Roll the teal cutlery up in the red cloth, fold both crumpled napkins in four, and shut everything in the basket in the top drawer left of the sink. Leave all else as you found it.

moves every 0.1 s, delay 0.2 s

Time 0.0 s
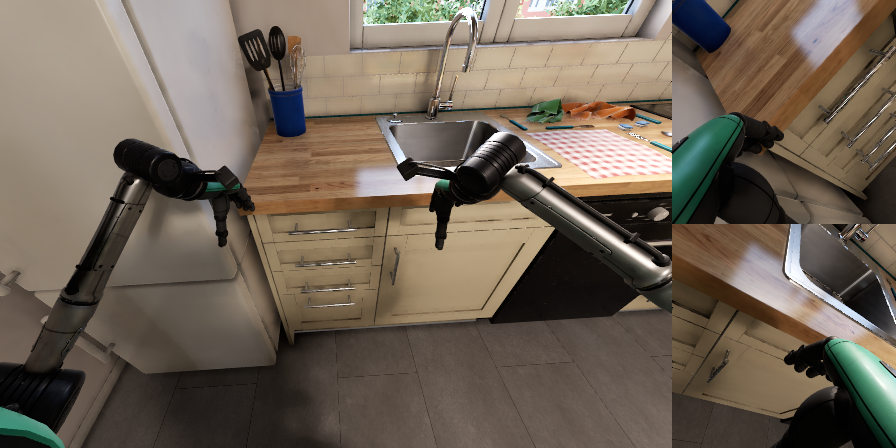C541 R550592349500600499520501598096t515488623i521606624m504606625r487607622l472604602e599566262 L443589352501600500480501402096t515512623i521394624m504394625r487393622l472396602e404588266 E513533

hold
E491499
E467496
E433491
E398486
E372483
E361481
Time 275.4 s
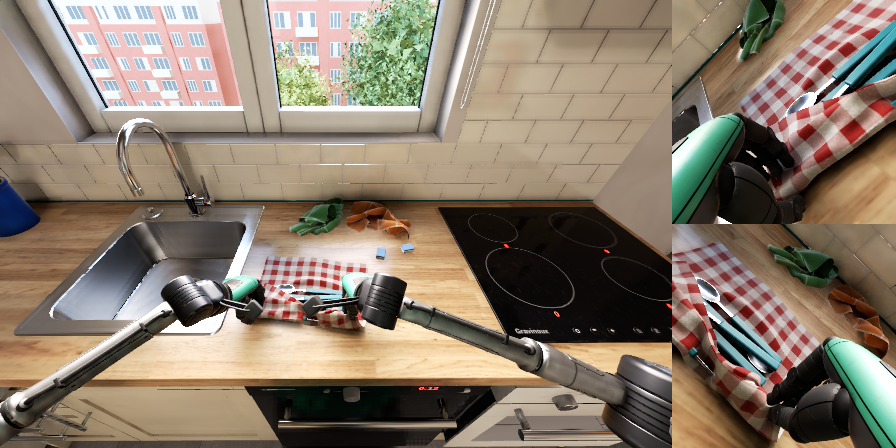C540 R508629325497600500486500599000t515539625i523549625m505550626r487547621l472549610e593587268 L450638332504600501480502402026t515475624i521433625m504434625r488435622l472430610e391586240 E500539

Lt500496500i500504500m500504500r500505500l500506500
Lt500496500i500504500m500504500r500505500l500506500
L500501500t500496500i500504500m500504500r500505500l500506500
Lt500496500i500504500m500504500r500505500l500506500
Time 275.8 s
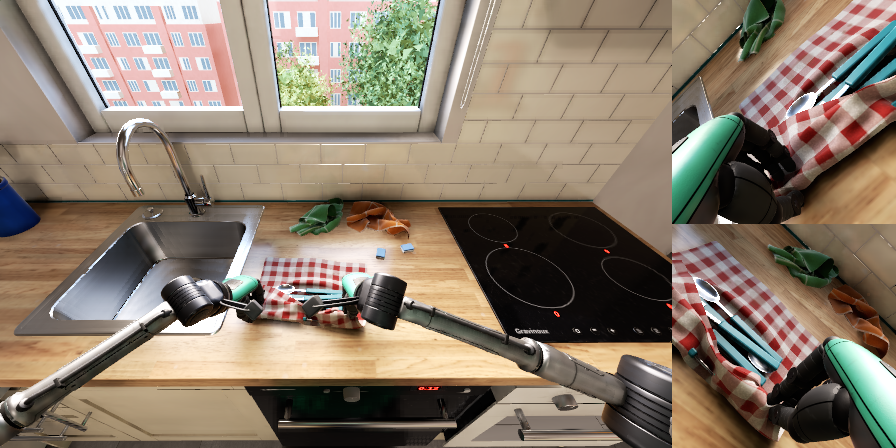C540 R508629325497600500486500599000t515539625i523549625m505550626r487547621l472549610e593587268 L450638332504600501480502402018t515471624i521437625m504439625r488440622l472437610e391586240 E500539

Lt499496500i500504500m500504500r500505500l500506500
Lt499495500i500505500m500504500r500505500l500506500
Lt500495500i500505500m500504500r500505500l500506500
L500500500t500494500i500505500m500504500r500505500
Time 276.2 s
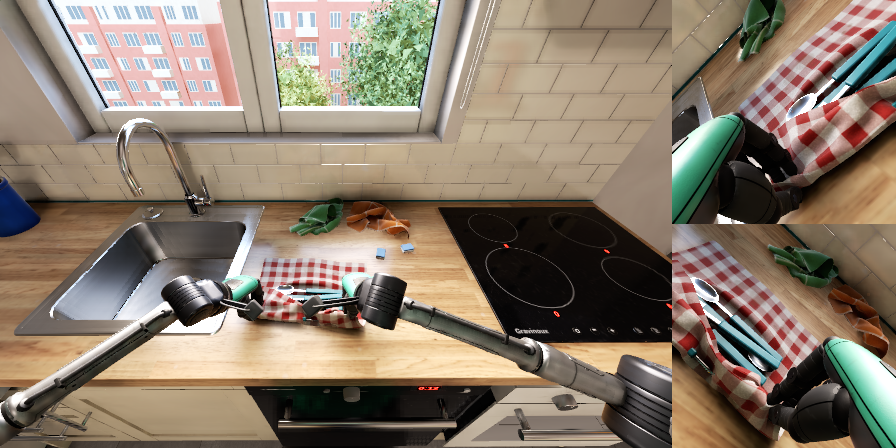C540 R508629325497600500486500599000t515539625i523549625m505550626r487547621l472549610e593587268 L450638332504600501480502402008t515466624i521442625m504444625r488447622l472446610e391586240 E500539

Lt500494500i500505500m500504501
Lt500493499i500506499m500504500
L500501500t500492499i500506498m500505500
Li500505499m500502500
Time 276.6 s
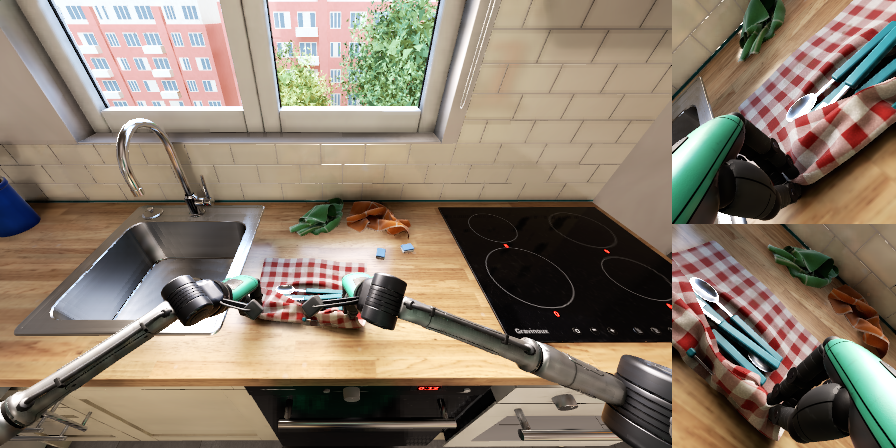C540 R508629325497600500486500599000t515539625i523549625m505550626r487547621l472549610e593587268 L451638332504600501480502402000t515462625i521447626m504449626r488453622l472451610e391586240 E500539

Lt501484495i499508497m500503498
L499501499t502474489i498514495m501506496
Lt503467484i497517492m501509495
L500500500
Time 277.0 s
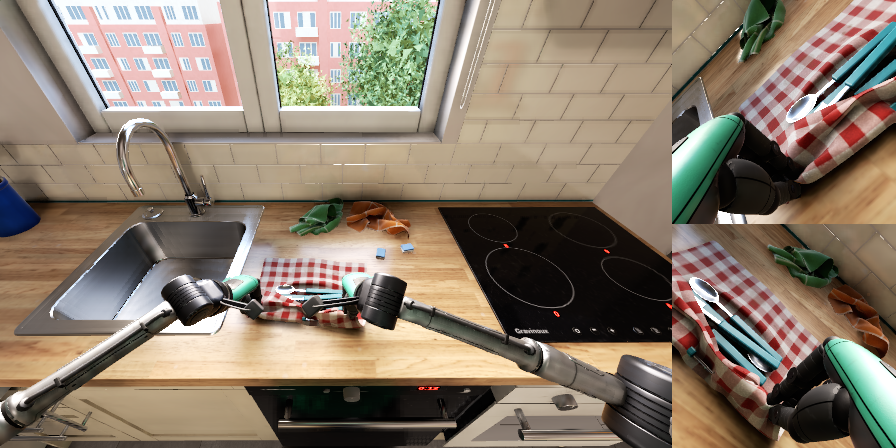C540 R508629325497600500486500599000t515539625i523549625m505550626r487547621l472549610e593587268 L451638332503600501480502402000t515461626i522449626m504450626r488453622l472451610e391586240 E500539

Lt503469485
hold
Li495516493
L500501500
